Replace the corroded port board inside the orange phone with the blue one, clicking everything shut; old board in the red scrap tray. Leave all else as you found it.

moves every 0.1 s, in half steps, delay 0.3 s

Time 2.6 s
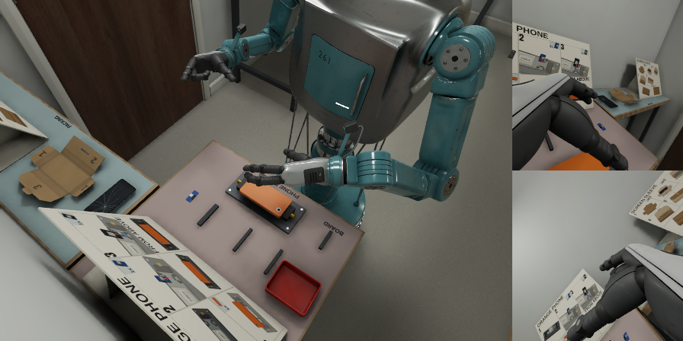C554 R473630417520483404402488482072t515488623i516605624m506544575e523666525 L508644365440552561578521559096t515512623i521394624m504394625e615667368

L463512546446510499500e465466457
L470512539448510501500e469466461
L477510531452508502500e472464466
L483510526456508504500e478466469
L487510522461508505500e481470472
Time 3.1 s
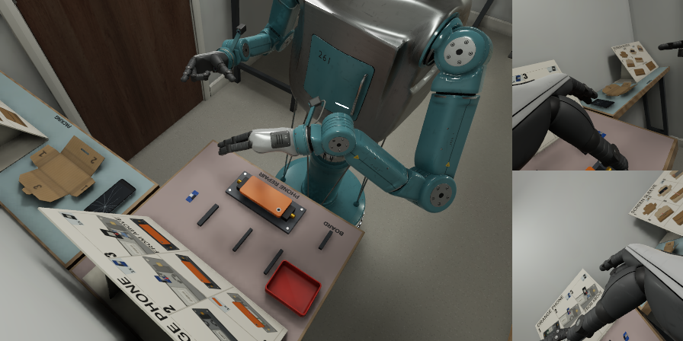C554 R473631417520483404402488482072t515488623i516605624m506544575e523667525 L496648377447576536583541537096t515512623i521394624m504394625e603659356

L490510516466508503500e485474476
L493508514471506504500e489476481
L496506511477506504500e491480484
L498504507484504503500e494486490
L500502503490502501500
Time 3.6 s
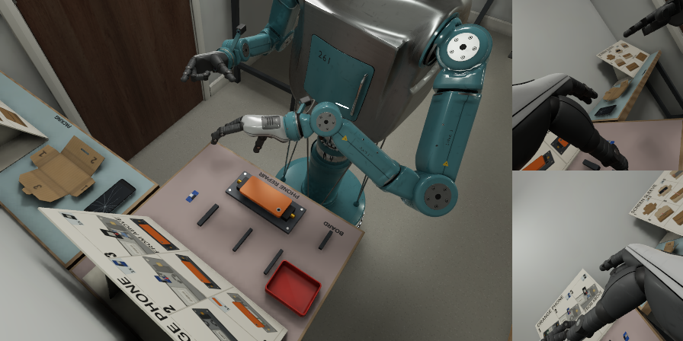C554 R473631417520483404402488482072t515488623i516605624m506544575e523667525 L491651382446584508584553512096t515512623i521394624m504394625e597651348

hold
L500500500
hold
hold
hold
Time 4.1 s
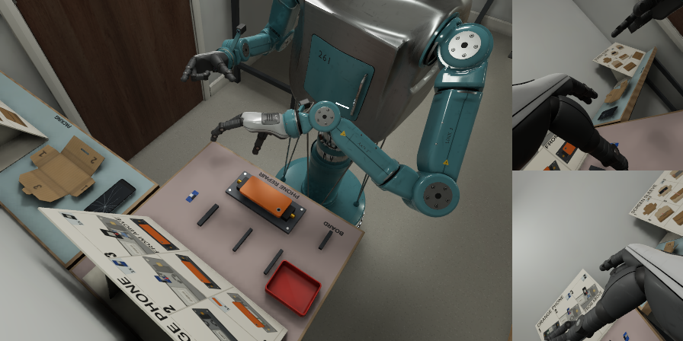C554 R473631417520483404402488482072t515488623i516605624m506544575e523666525 L491652383444583498583556503096t515512623i521394624m504394625e596648346

R502500499501500502500
R505500490502496506500
R510500478508492515500
R516504467514486525500e451496495
R521506460519482534500e438494493
R526510454524478543500e420486493
R527518452528476553500e404474494
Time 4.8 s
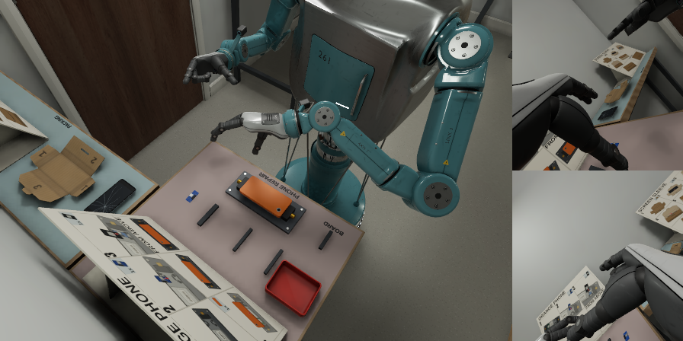C554 R474631414525489404404481477072t515488623i516605624m506544575e520666525 L490652383444583499583556503096t515512623i521394624m504394625e596648346

R524526458530474561500e397462495
R515534466534472569500e393450496
R501538477536472575500e394436497
R486544491535472579500e398424502
R468544506533474580500e409414505
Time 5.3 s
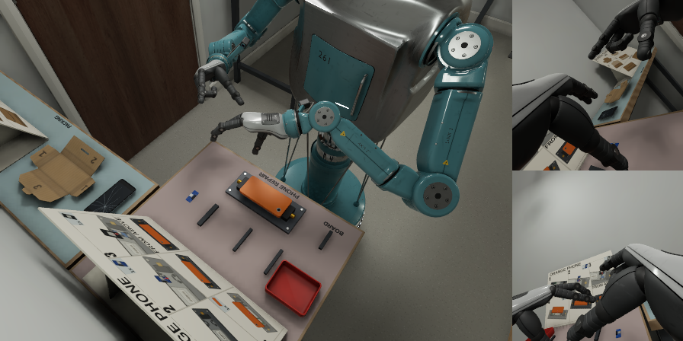C554 R481637403541527413428451451072t515488623i516605624m506544575e499661523 L490652383444583499583556503096t515512623i521394624m504394625e596648346

R449540521535476579500e421406510
R435532533535478576500e435402514
R425524542531480569500e452406518
R419514550527482561500e467412523
R421504553525484555500e479420524
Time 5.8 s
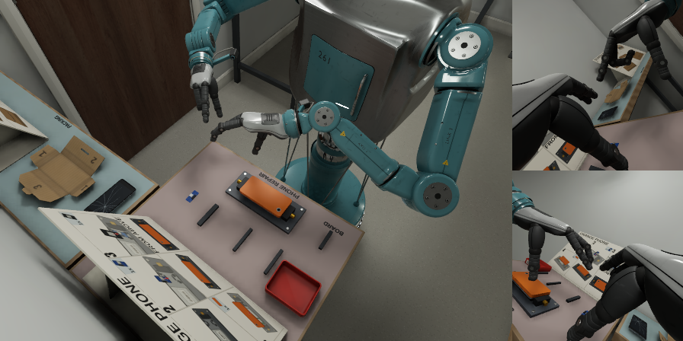C554 R473650404521576438485440421072t515488623i516605624m506544575e474641523 L490652383444583499583556503096t515512623i521394624m504394625e596648346

R429498552521488545500e489432523
R440494547518492535500e496446520 L500500500
R454492538512494526500e500460516
R469494525507496517500e501474510
R485498513505498509500
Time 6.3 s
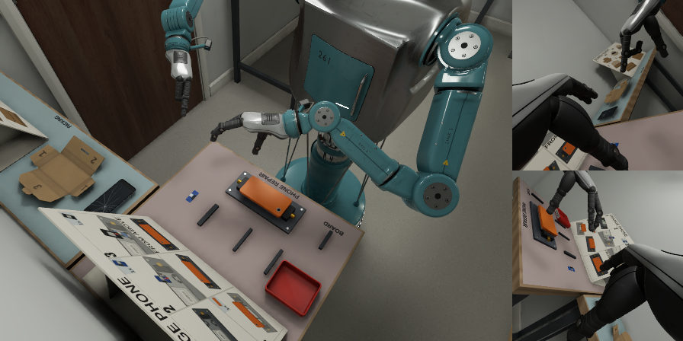C554 R452653418486590458523462410072t515488623i516605624m506544574e465619529 L490652383444583499583556503096t515512623i521394624m504394625e596648346

R495500504
hold
hold
B500501504
B501505516
B502512533
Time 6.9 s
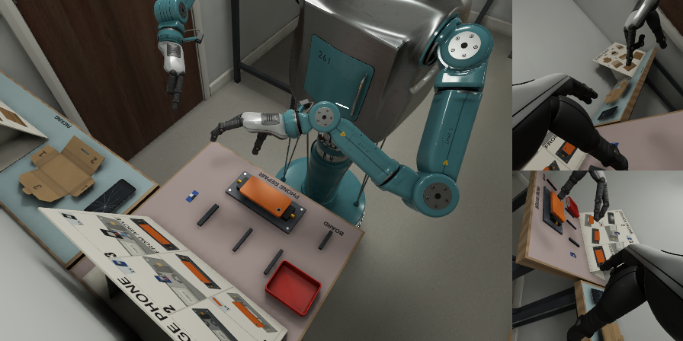C554 R446652423477590463529470409072t515488623i516605624m506544574e466613532 L490652383444583499583556503096t515512623i521394624m504394625e596648346

B502517548
B503521559
B503522563
B503521560
B502518552
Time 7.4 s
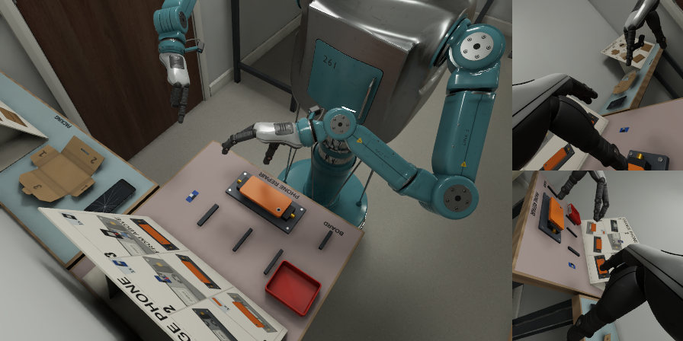C554 R452652407480590461537469412072t515488623i516605624m506544574e462613517 L500652372445583494582556510096t515512623i521394624m504394625e608648344

B502514539
B501507521
hold
hold
hold
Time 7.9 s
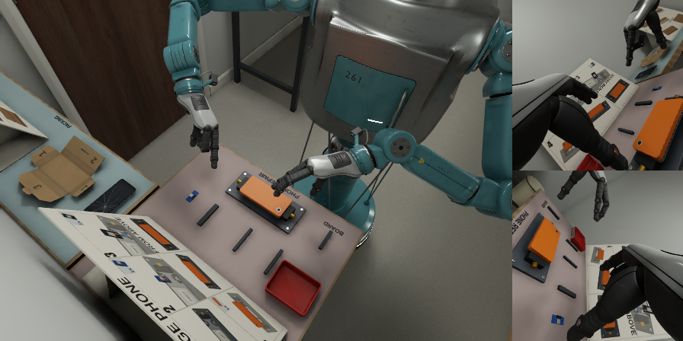C554 R472652373489590458554470422072t515488623i516605624m506544574e459613483 L527652349447583482578556527096t515512623i521394624m504394625e638648344

hold
hold
hold
Rt500503501i500498501 L493504504502496496500t500498501i500502501m500503500
Rt500508501i499492501 L488508508506490492500t500492501i500508501m500508500
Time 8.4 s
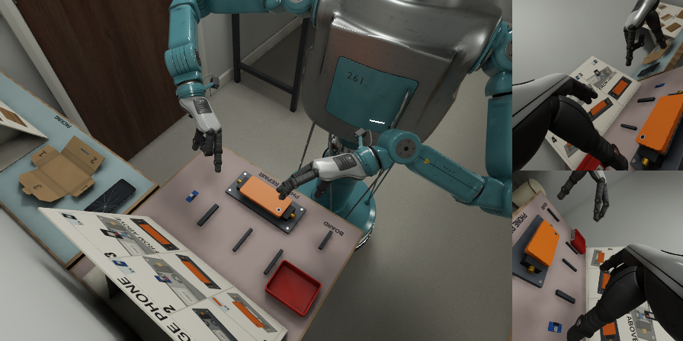C554 R473652372489590457555470422072t515488623i516605624m506544574e459613482 L528652348447583482578556528096t515512623i521394624m504394625e639648344

Rt500511501i500489501 L481512511509482486500t500489501i500511501m500512500
Rt500511500i500488500 L475514514512478484500t500488500i500511500m500512500
Rt500510498i500487492 L469516516514476482500t500487501i500507501m500503500
Rt500511491i500487485 L468518518514474480500t500499500i500501500m500501500
Rt501514483i501488484 L469518519514474480500t500493500i500504500m500503500
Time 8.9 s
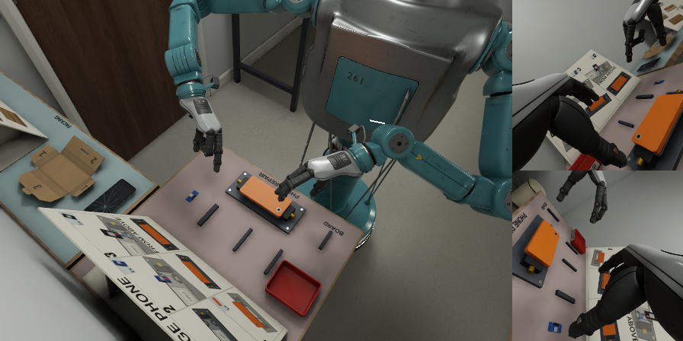C554 R473652372489590457555470422060t515495624i515597625m506544574e459613482 L526653349453586482579550535088t515505624i521403626m504401625e633649345

Ri501492490 L469518519514472480500t500502499i500501499m500503500
Rt500507491i500497496 L468518518514472480500t500501500
Rt499503496i500498499 L468518518514474480500e423484528
Rt499500500 L469520516516474478500e431474521
Rt500505499i501493498m500500498 L471520515514474480500e437466516
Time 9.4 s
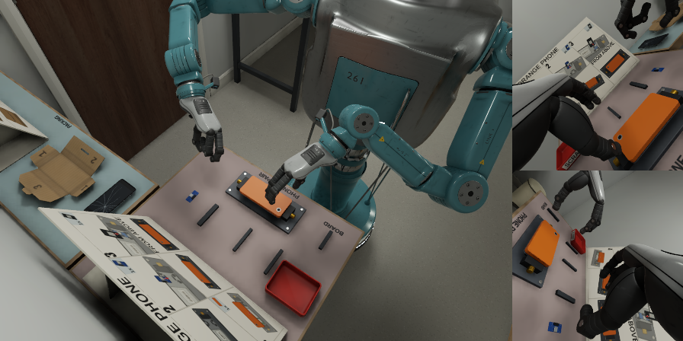C554 R473652372489590457555470422031t517515610i516577609m506544574e459613482 L518659354473595485575530559069t515494624i521411626m504409625e612650352

Rt500502500i500499500m500499500 L476520513511478482500e450466509
L482524510509484486500e464470502
Rm500500501 L487534506509492492500e482480497
L490542506506498495500e495486494
L494542502505500496500e501488492
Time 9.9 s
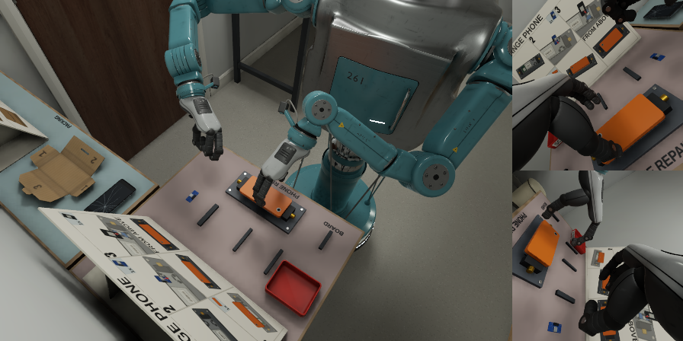C554 R473652372489590457555470422023t516520607i517572607m506544573e459613482 L511664359494600494562509578073t515497625i521409625m504409625e594644357

L496536501505500496500e501490489
L498522501e502494493
hold
hold
L500500500
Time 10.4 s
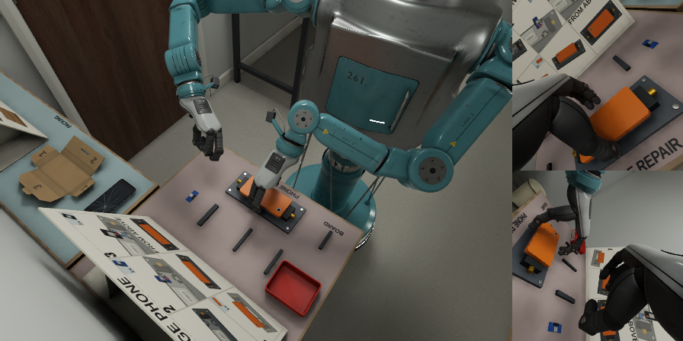C554 R473652372489590457555470422025t516519607i516574608m506544574e459613482 L509674360500600499559500580073t515497625i521409625m504409625e592639356

Lt500499500i500504500m500503500
Lt500496500i500506500m500505500
Li500506500m500505500
Lt500496500i500506500m500505500
Lt500496500i500506500m500505500
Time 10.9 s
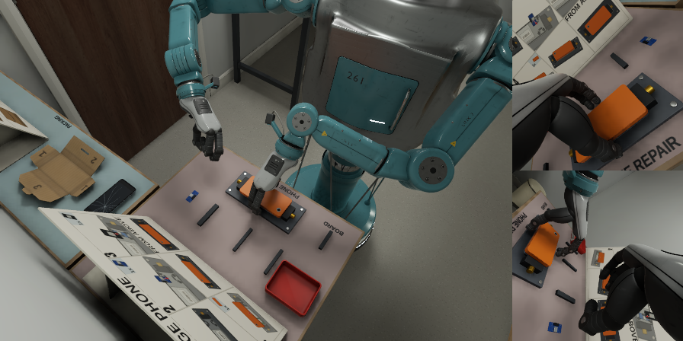C554 R473652372489590457555470422025t516519607i516574608m506544574e459613482 L509675360501600500559500580072t515497625i521410625m504409625e592639355

Li500505500m500505500
Lt500496500i500500501m500505500
Lt500496500m500505500
Lt500501500i500501500m500501500
Lt501484499i500512499m500505499
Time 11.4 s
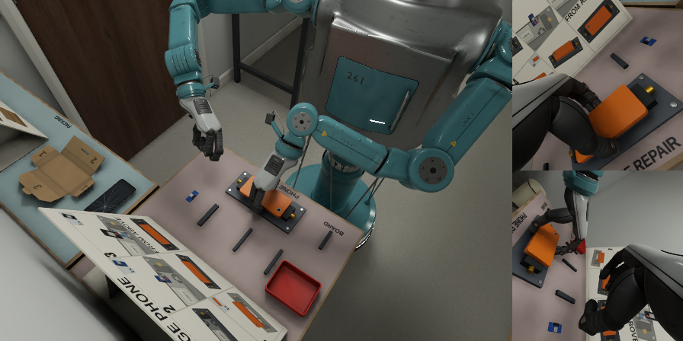C554 R473652372489590457555470422025t516519607i516574608m506544574e459613482 L509675360500600500559500580059t515492625i521418625m504417625e592639355

Lt502468494i499522496m500511497
Lt503456488i499529493m500516496
hold
Lt504456486i500531492m500518496
hold
L500494500
L500486500e498484489
L500480500e497478484
L500474500e495476486
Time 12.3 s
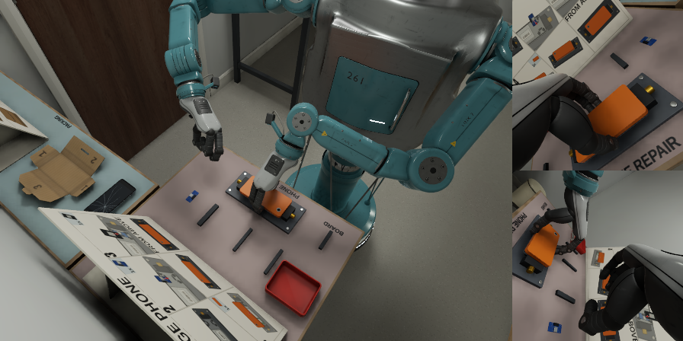C554 R473652372489590457555470422025t516519607i516574608m506544574e459613482 L509675360500600500559500580052t516487625i522420626m504420625e592639355

L501482502e498480489
L500484500e496480490
L499484498e496480490
L500484500e498480489
L500488500e499480490
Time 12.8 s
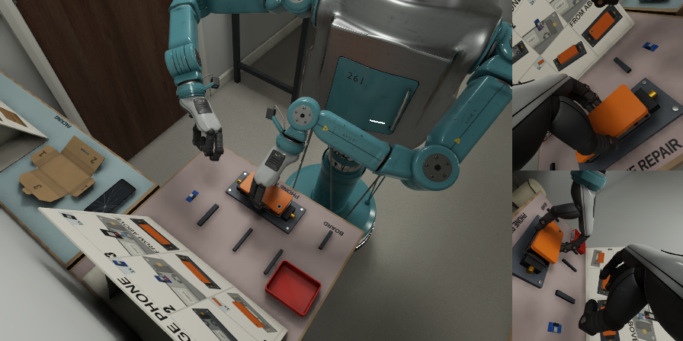C554 R473652372489590457555470422025t516519607i516574608m506544574e459613482 L509670360500600500560500580052t516488625i522421626m504420626e591634352

L500490500e499482490
hold
hold
hold
hold
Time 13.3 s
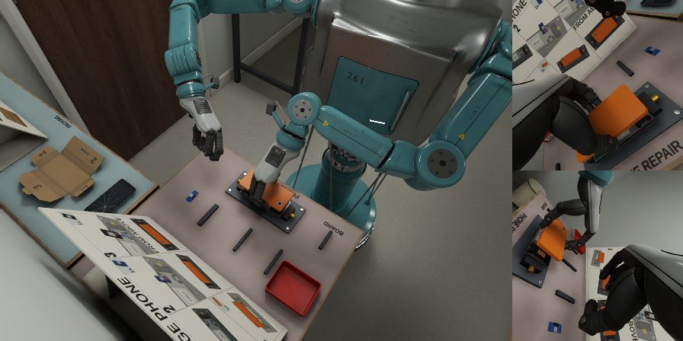C554 R473652372489590457555470422025t516519607i516574608m506544574e459613482 L509667360500600500560500580052t516488625i522421626m504420626e590629350

L497502481t503462490i498526494m501515496e505486490
L491502460t502468493i498522496m501513497e505470482
L486504438t501472494i498520496m501512497e507458475
L484506427t501475496i499518497m500511498e504452475
L482506412t501477496i500517497e504456480
L481506408498500501500t501478497i500515498m500509498e502472490
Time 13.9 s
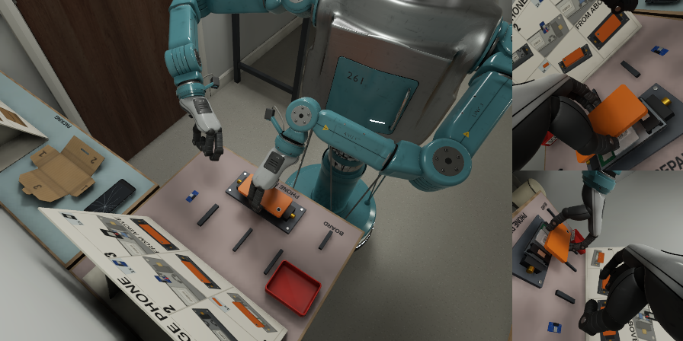C554 R473652372489590457555470422025t516519607i516574608m506544574e459613482 L508667355501600500560500580053t516488625i521420626m505420626e591626348

L481508415t501478497i500514498
L485514428497500500500t501479497
L489526454i499513498m500508498
L494540478t501480497
L499544493i500512498
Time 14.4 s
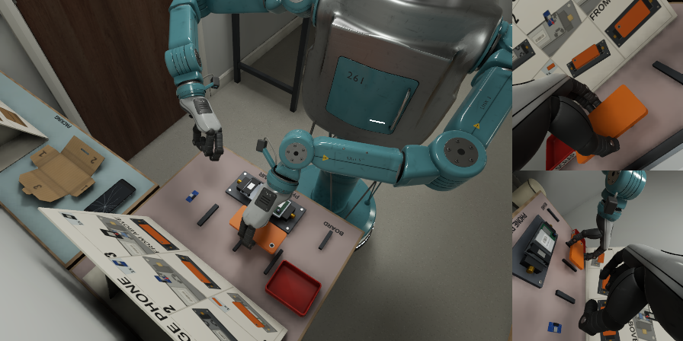C554 R473652372489590457555470422025t516519607i516574608m506544574e459613482 L503669332501600499559500580053t515489624i521421626m504421625e591617344

L502536499
L500520500
Lt501481498
hold
Lm501507499
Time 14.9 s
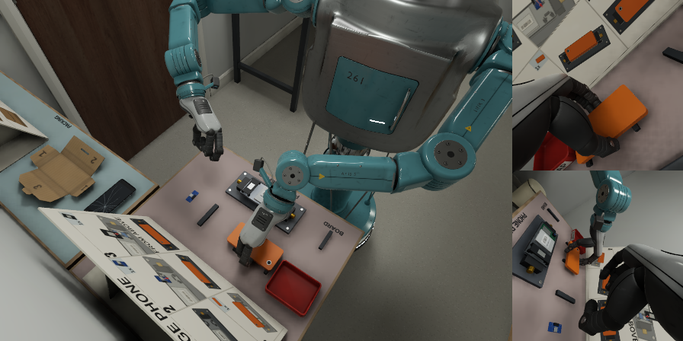C554 R473652372489590457555470422025t516519607i516574608m506544574e459613482 L502678328501600498559501580053t515489624i521421625m504421625e590621347

Rt501502500i501497500 Lt500485499i499509499m500505499
R504504499503498500500t501505499i501495500 Lt500495500i500503500m500502500
R510506499504496499500 Lt500501500i500499500m499500500
R511508498506496500500i500496500 Lt500501500i500498500m500499500
R513508497506494500500t500502500i500498500 Lt500501500i500498500m500498500
R516510497507492499500t500499500i500499500 Lt500502500i500498500m500497500
R519512497510492499500t500503499i501495498m500500498 Lt500505500i500494500m500493500
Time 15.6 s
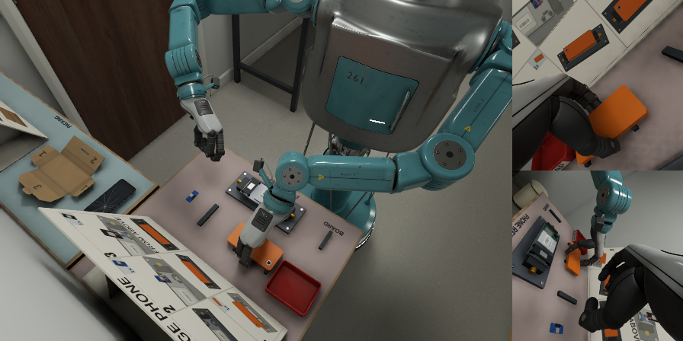C554 R474653372490591459556471422019t517523606i517570608m506544574e459614481 L502679328501600498559501580056t515491624i521421625m504420626e590622347

R523514496511492498500t500501500i500499500m500500499 Lt500506500i500491500m500491500
R523516496511492498500t500503499i500497499 L500498500t500503500
R524518497511490498500t500500501i499502501m500500501 L503480497
R526518496511490498500 L507460496
R526516496513490499500 L517442498498500501500
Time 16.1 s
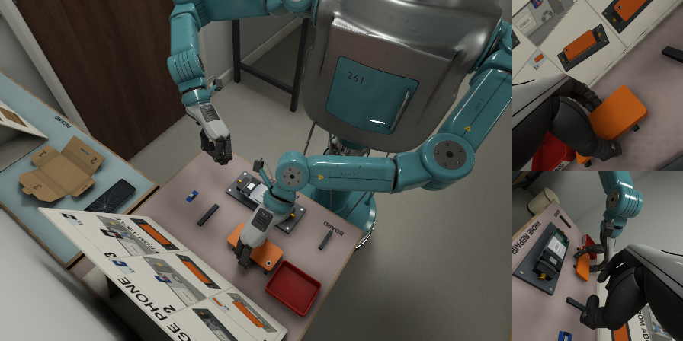C554 R478655372493593464560476424014t517525606i518566607m506544573e459618476 L502679328501600498559501580065t515495624i521415625m504415626e590622347

R526518496513490499500i500501500 L527438503495502504500e533470465
R527518495513490499500 L534452518489508512500
R527518495513490499500 L543476534482512519500
R526518493513490499500 L550494544479514524500
R524518495513490499500 L552498547479514524500
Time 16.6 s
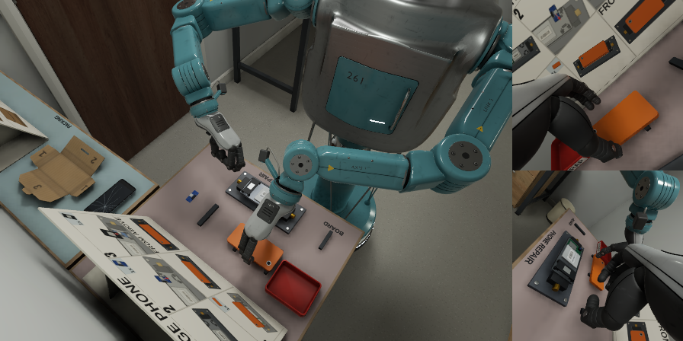C554 R485660371497597474567483427014t517526606i517567608m506544574e459623469 L504669328500600497560502580072t515497624i521410625m504410626e594617342

R524518495511490498500 L551500549479514524500
R524520495511490498500 L551500549477514523500e553522488
R522520492511490501500 L552500550477514523500e552522492
R520520490511492501500 L551500549477514523500e550526496
R518518490508494501500 L549502547479514524500e547530502
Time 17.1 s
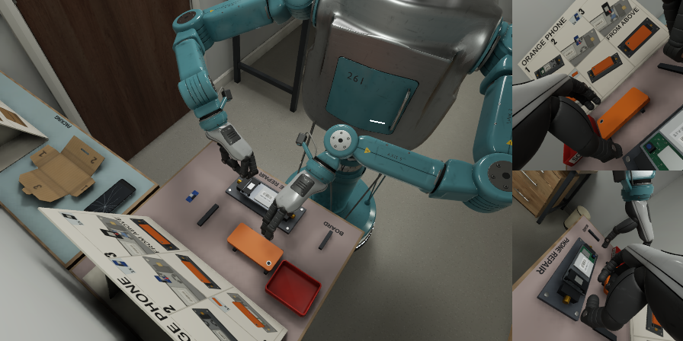C554 R492665370500599486574491433015t517526606i517568607m506544574e460627460 L517664337477595479565531569072t515497624i521410625m504410626e611622334

R516518491508494501500 L548500546479512524500e542530503
R512516492507494502500 L543500540480512520500e538526504
R509514492506496500500 L535500531485510516500e531520505
R508512493506496500500 L524500521489506512500e520514504
R506510495 L516500515492504507500
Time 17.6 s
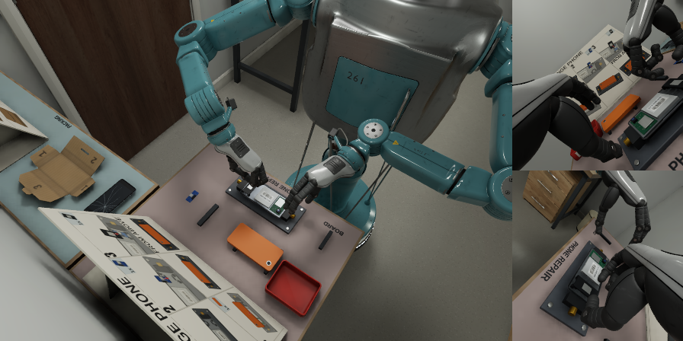C554 R498670368500600495578497438015t517526606i517568607m506544574e462630452 L530663350454582465563558552072t515497624i521410625m504410626e624629334

R505506496503498500500 L507500508
L501500502498500501500
hold
hold
R500512500
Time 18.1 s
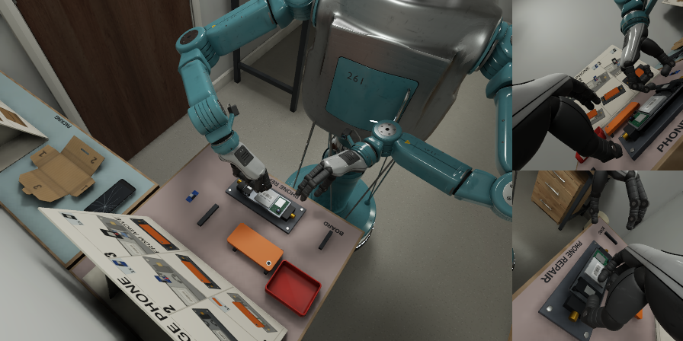C554 R500673367500600500580500440015t517526606i517568607m506544574e463632447 L535663355445574461560568543072t515497624i521410625m504410626e629632334

R500522500499500498500
R500524500
R500520500
R502512499
hold
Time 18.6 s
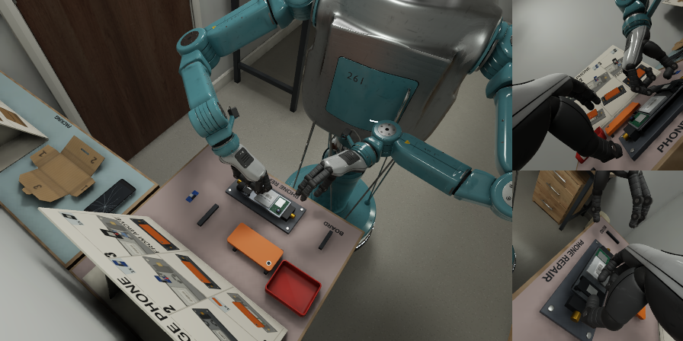C554 R500676367500600500580500440015t517526606i517568607m506544574e464633448 L535663355445573460559568543072t515497624i521410625m504410626e629633335

R500504500
hold
Rt501503500i500499502
Rt501505500i500496501
hold
Rt500499500i500496501
Ri501496501
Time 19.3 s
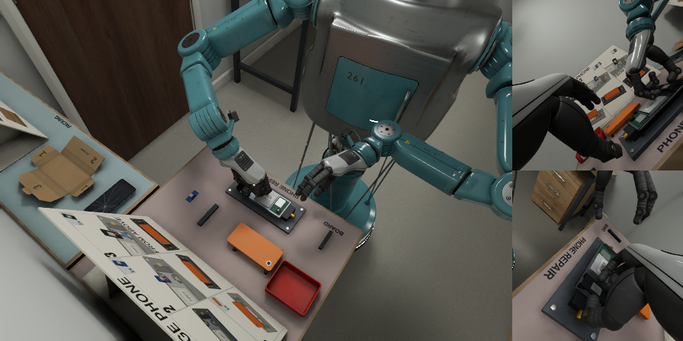C554 R500678366501600499580499441014t517527607i518567607m506544574e464634448 L535663355445573460559568543072t515497624i521410625m504410626e629633335

Rt500499499i500500501
Rt500505498i500498498m500500499
Rt501509496i501495496m500500497
Rt501511496i501492496
Rt501507497i501493497m500500497
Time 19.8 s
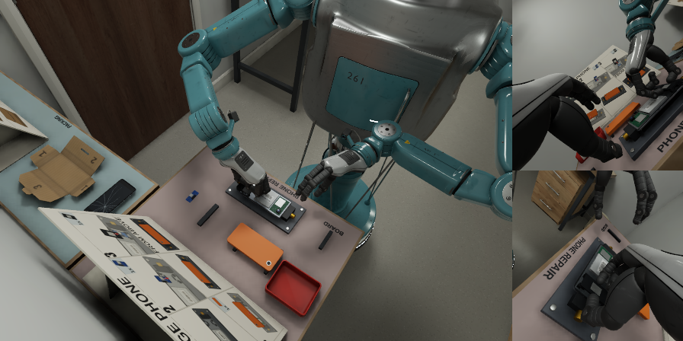C554 R500678366501600499580499440010t517527606i518562608m506544574e464634448 L535663355445573460559568543072t515497624i521410625m504410626e629633335

Rt501505499i501495499m500500497
Rt500502500i500497500m500500497
Rm500500497
hold
R500502500m500500501
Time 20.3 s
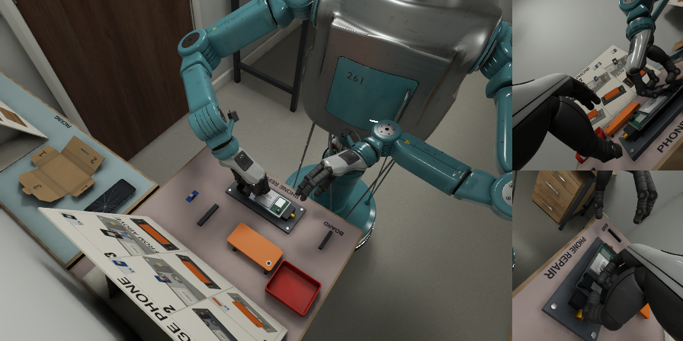C554 R500678366501600499580499440007t518531606i518562607m506544569e464634448 L535663355445573460559568543072t515497624i521410625m504410626e629633335

R500498500
R502494499
R502490499
R502484499
R500480500 L501500502
R500474500
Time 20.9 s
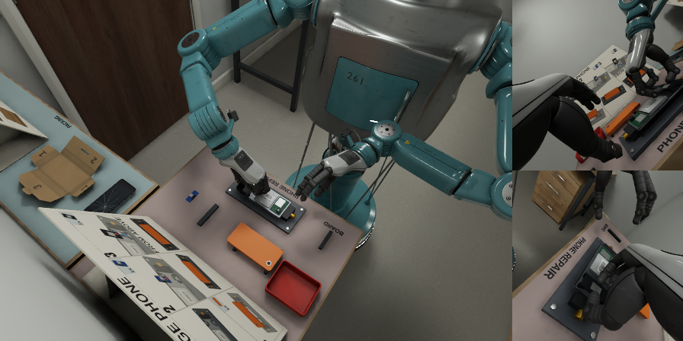C554 R500678366501600500580499440007t518531606i518562608m506544569e464634448 L535663355445573460559568543072t515497624i521410625m504410626e629633335

R501488502
R500492500
hold
Ri501495497
hold
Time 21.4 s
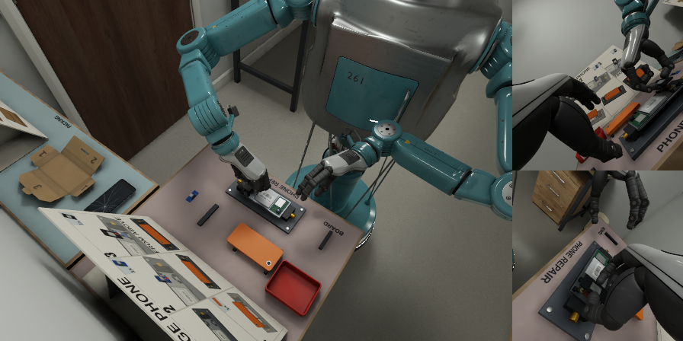C554 R500674367501600499580499441008t518531607i518563608m506544569e463632448 L535663355445573460559568543072t515497624i521410625m504410626e629633335

Rt500504498i501494497m500500499
R497500497t500506497i501493497m500500498
R482498486
R465498472t501508497i501492497m500500498
R447500458
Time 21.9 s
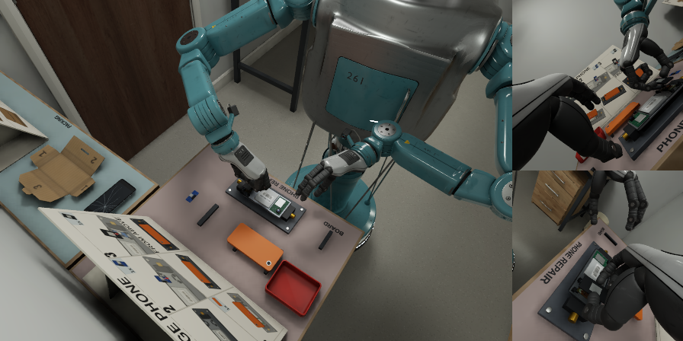C554 R500673367501600500580499440008t518530607i518562607m506544569e463632448 L535663355445573460559568543072t515497624i521410625m504410626e629633335

R442502452t501509495i501491496m500501498
R450510458500500503500
R465522472t502511494i502491496m500501498
R480534486
R492540494t502512493
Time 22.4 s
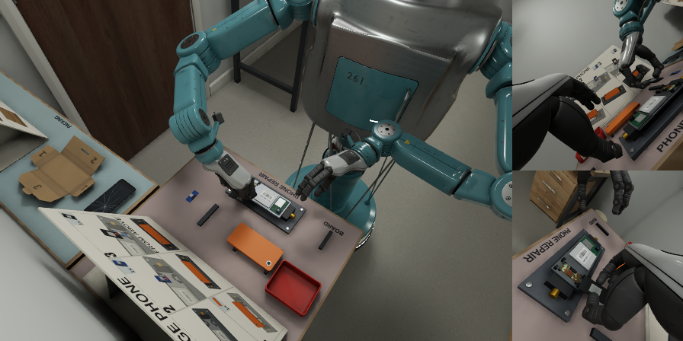C554 R490673359501600500580499440008t517530608i518561607m506544566e465632441 L535663355445573460559568543072t515497624i521410625m504410626e629633335

R499540498
R500534500
R500520500
hold
R500502500m500500499
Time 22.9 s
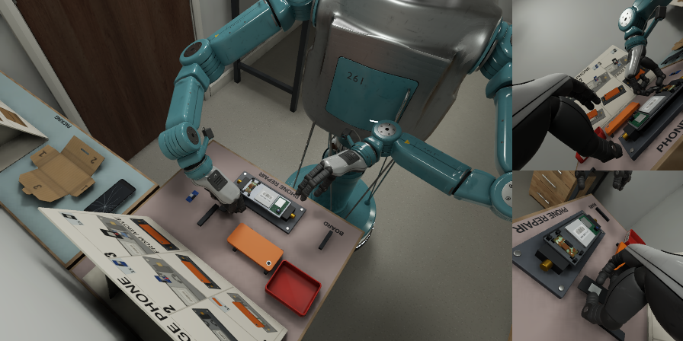C554 R485681355500600500580500441008t518530608i519560606m506545564e467634437 L535663355445573460559568543072t515497624i521410625m504410626e629633335

hold
Rt500509495i500494498
Rt500503498i500498499
Rt500499500i500501500m500500501
Rt500498500
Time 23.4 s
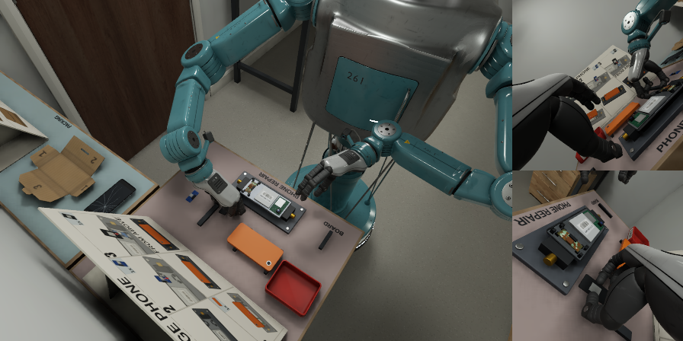C554 R485684355500600500580500440007t519530608i519560606m506545563e468635437 L535663355445573460559568543072t515497624i521410625m504410626e629633335

Rt500497500i500502500
Rt500497500i500502500
Rt500497500i500503500
hold
Rt500498500
